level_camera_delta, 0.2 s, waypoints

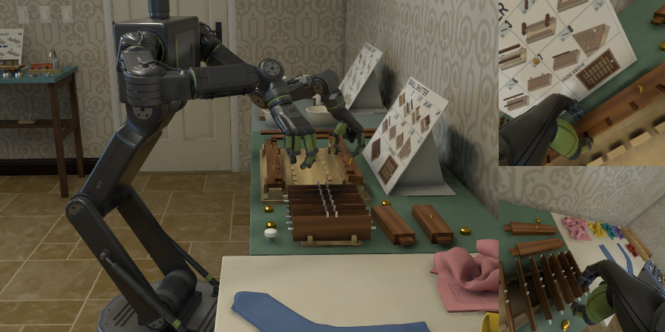R 113 433 1415, 0 100 0, 57 0 -82, 32, tips 15 24 124, 24 70 125, 6 70 125, -10 40 67, -21 39 59. L 283 529 1813, -21 98 0, -98 -21 -1, 33, tips 16 -23 124, 24 -71 125, 6 -71 125, -10 -43 56, -22 -42 51. Base. Camera 588, -1 30 95, 100 2 0

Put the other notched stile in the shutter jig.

R500500500500500500499t500500500i500500500m500500501r500500500l500500501 L500507500500499500485t503470490i498515496m500515495r501501500l500500500 B500500500
